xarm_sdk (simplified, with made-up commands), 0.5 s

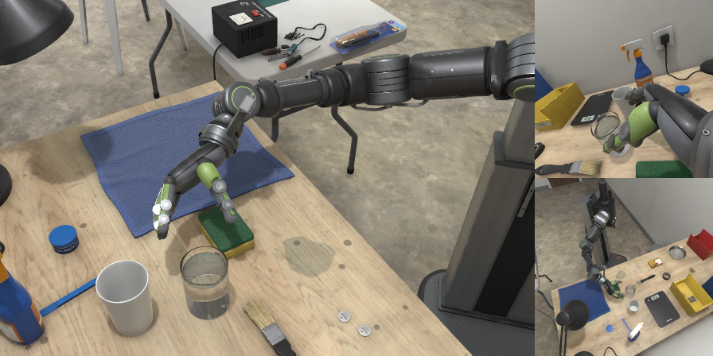R 437 -635 1024, 76 45 -47, 51 -86 0, 83, tips 16 -2 113, 25 100 110, 7 102 114, -11 102 110, -29 98 91. Camera 952 -390 1652, -70 -18 -69, -25 97 0
arm.set_servo_cartesian([436.6, -635.2, 1024.2, 179.9, -61.8, 30.7])
arm.set_gripper_position(850)
arm.move_thumb(16.1, -2.0, 113.3)
arm.move_index(25.1, 100.2, 109.7)
arm.move_middle(6.5, 102.2, 114.3)
arm.move_ring(-11.5, 101.9, 110.0)
arm.move_little(-29.3, 97.5, 90.9)

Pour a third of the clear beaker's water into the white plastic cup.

arm.set_servo_cartesian([438.2, -639.7, 1021.3, 180.5, -62.2, 29.4])
arm.move_ring(-11.5, 101.8, 110.0)
